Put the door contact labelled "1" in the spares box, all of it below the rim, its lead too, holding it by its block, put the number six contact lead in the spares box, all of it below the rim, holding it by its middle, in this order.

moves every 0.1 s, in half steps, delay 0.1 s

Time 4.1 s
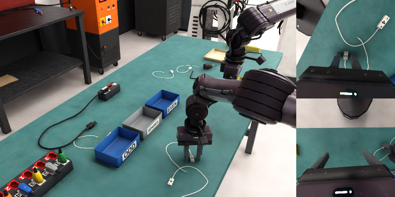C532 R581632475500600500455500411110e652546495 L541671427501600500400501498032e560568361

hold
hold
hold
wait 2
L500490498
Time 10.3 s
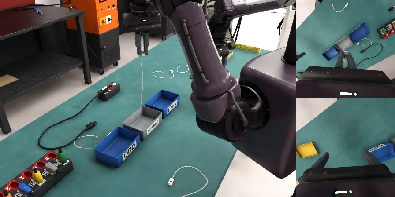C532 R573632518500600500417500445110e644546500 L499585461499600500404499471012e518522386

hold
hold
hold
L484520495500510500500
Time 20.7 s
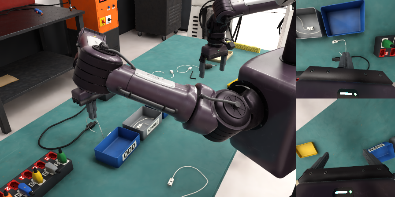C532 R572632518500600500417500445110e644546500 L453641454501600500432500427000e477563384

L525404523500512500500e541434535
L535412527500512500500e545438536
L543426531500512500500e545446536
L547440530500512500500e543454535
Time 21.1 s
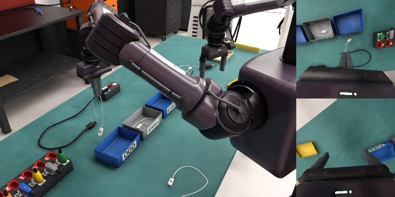C532 R573632518500600500417500445110e644546500 L459621460500600500426501433000e486548390

L555454534500512500500e539464533
L569468540500512500500e539470535
L580482545500512500500e535478535
L584496547500512500500e523490537
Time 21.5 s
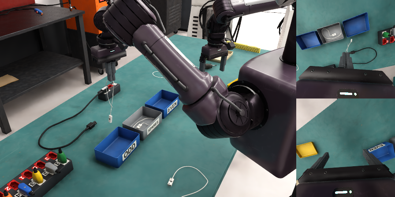C532 R573632518500600500417500445110e644546500 L472612469500600500420500440000e495539395

L584506547500512500500e517500539
L576510545500510500500e515504541
L565510540500508498500e515504537
L551506530502508498500
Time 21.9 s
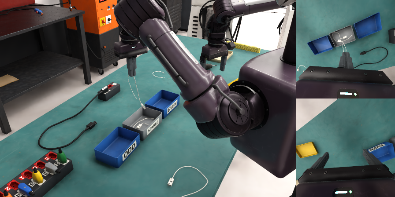C532 R573632518500600500417500445110e644546500 L490613479500600500415500447000e500537402

L541504521502506500500
L533502515500504500500
L522502511
hold
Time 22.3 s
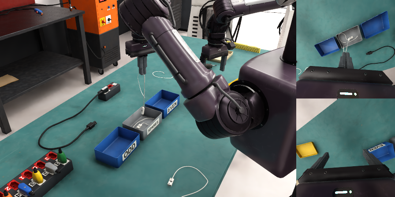C532 R573632518500600500417500445110e644546500 L498614484500600500413500451000e503538407

L502500498502502500500
hold
hold
hold
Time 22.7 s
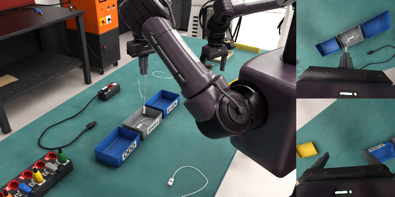C532 R573632518500600500417500445110e644546500 L499615484500600500413500452000e502538408

L504526508500498500500
L505554518
L505558516
L502548508
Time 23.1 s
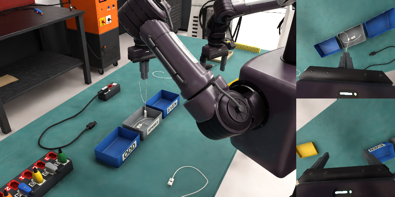C532 R573632518500600500417500445110e644546500 L499622487501600500413500451000e501541410

L500536492500502500500
L497524478500504500500e490506492
L493516466500506500500
L487512458502506500500
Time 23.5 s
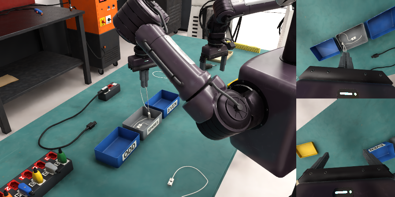C532 R573632518500600500417500445110e644546500 L499630485500600500412500453000e498544411

L480512451502508500500
L478512445500510500500
L478514447498510500500
L478516449500510500500
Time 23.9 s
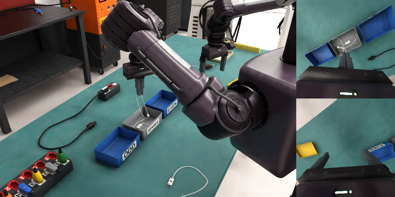C532 R573632518500600500417500445110e644546500 L494633475501600500409501459000e492545401

L482516455500510500500
L487516462500508500500e479520477
L489518466500510500500
L489518470500512502500
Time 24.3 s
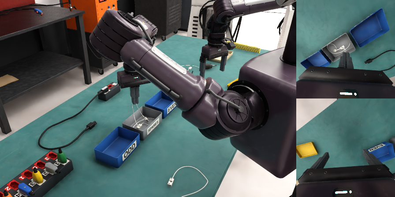C532 R573632518500600500417500445110e644546500 L490637466501600500406501465000e487547393

L493514476498512502500
L499514484498514500500
L508520494500516500500
L516524503500514500500e492516514
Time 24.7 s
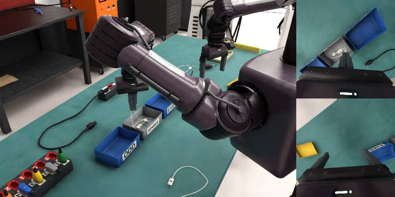C532 R573632518500600500417500445110e644546500 L489641461500600500403500475000e485549389

L524530511500512500500e489526526
L525534519500512500500
L519536519500508500500
L509538516502504500500e493528528
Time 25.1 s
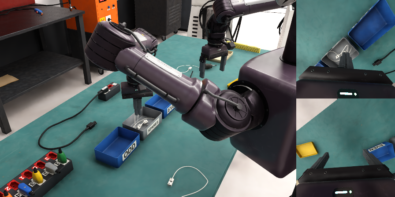C532 R573632518500600500417500445110e644546500 L493648465500600499401500485000e484553393

L496540512502502500500e487538522
L486540506
L482542505500498500500
L482542503500496500500e490534514
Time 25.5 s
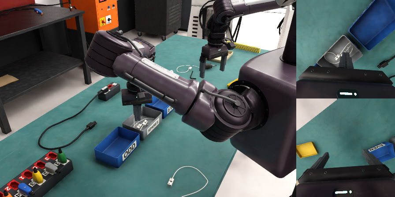C532 R573632518500600500417500445110e644546500 L491659467501600500401500485000e481561399

L482538503500494500500e488540512
L484532501
L490522498502496502500
L494512498502498502500
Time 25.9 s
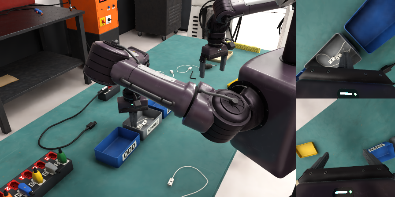C532 R573632518500600500417500445110e644546500 L488666468500600500402500482000e479567400

L500506498
hold
hold
hold
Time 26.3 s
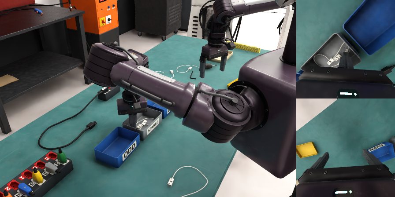C532 R573632518500600500417500445110e644546500 L487667468500600500402500482000e479567400

hold
hold
L500498498500500500514
hold
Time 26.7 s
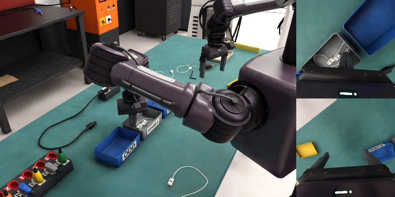C532 R573632518500600500417500445110e644546500 L487667468500600500402500482000e479567400

hold
hold
hold
hold
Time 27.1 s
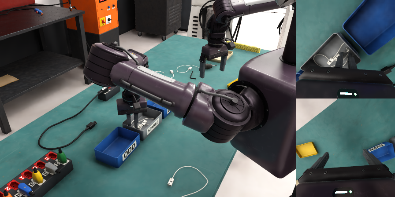C532 R573632518500600500417500445110e644546500 L487667468500600500402500482014e479567400

L502496498
L502478498
L502456500
L502434500
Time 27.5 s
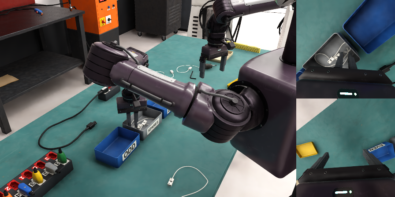C532 R573632518500600500417500445110e644546500 L487664468500600500402500482014e479567399

L502418498
L502414498e514462494
L504418498e518460497
L502426500e522456499
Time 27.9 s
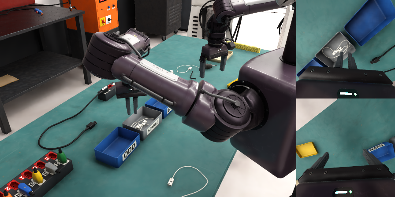C532 R573632518500600500417500445110e644546500 L487644468500600500402500482014e482557395

L502436500e524458501
L502448498e518470503
L502462498e516476503
L500478498e512484506
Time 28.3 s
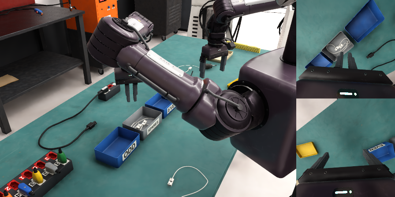C532 R573632518500600500417500445110e644546500 L487634468500600500402500482014e485551394

hold
hold
hold
hold
